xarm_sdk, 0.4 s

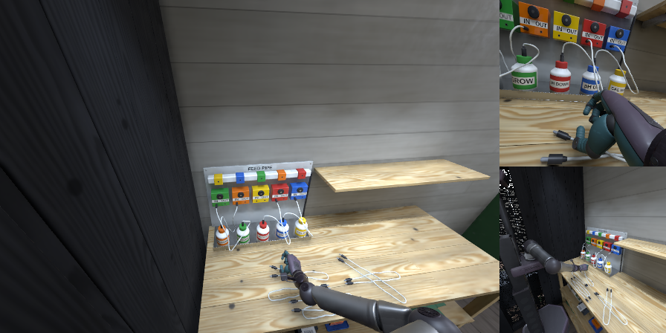R 549 -96 51, 51 36 -78, 85 -38 37, 13, tips 18 27 106, 17 67 108, 6 43 74, -10 41 66, -22 39 59. Base. Camera 32 140 924, 87 -11 -47, -13 -99 0
arm.set_servo_cartesian([548.6, -96.1, 50.8, 154.6, -29.7, 79.1])
arm.set_gripper_position(112)
arm.move_thumb(17.6, 27.5, 106.4)
arm.move_index(17.2, 66.8, 108.0)
arm.move_middle(6.5, 43.3, 74.4)
arm.move_ring(-9.9, 40.5, 66.1)
arm.move_little(-21.6, 39.0, 59.2)
base.move(0.0, 0.0, 0.0)

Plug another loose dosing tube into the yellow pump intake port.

arm.set_servo_cartesian([556.0, -87.5, 29.7, 154.6, -29.8, 79.1])
arm.set_gripper_position(115)
arm.move_thumb(17.4, 27.2, 106.0)
arm.move_index(17.8, 66.9, 107.7)
arm.move_middle(6.5, 43.4, 74.5)
arm.move_ring(-9.9, 40.5, 66.3)
arm.move_little(-21.2, 39.0, 59.0)
base.move(-0.1, 0.0, 0.0)
